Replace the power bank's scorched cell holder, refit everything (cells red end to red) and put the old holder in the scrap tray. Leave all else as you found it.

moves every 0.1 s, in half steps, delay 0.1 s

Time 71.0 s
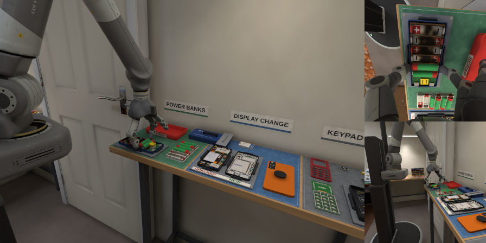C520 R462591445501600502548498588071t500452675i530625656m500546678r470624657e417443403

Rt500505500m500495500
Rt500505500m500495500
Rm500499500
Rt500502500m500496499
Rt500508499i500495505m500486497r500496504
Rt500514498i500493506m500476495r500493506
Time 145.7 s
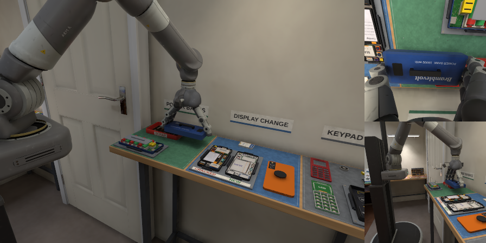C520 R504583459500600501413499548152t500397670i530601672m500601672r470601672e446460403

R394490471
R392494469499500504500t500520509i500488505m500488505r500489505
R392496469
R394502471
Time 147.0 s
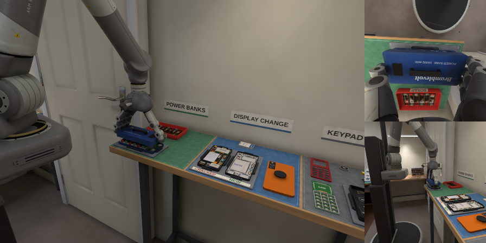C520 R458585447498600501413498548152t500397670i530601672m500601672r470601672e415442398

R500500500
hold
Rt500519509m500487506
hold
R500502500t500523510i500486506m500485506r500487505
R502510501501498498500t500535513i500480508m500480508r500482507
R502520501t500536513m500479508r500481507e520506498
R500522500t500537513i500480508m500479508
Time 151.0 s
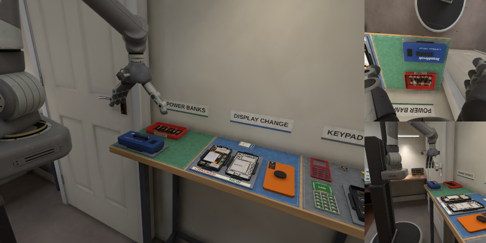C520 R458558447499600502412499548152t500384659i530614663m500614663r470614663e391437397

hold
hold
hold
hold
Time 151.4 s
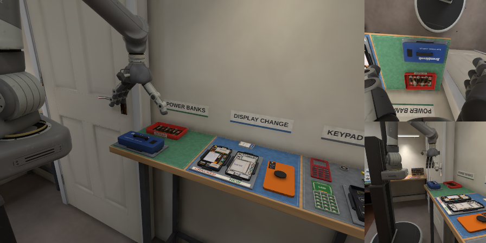C520 R458559447499600502412498548152t500384659i530614663m500614663r470614663e391437397

hold
hold
hold
hold
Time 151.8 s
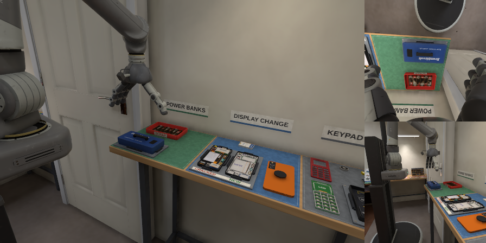C520 R458559447499600502412498548152t500384659i530614663m500614663r470614663e391437397

done
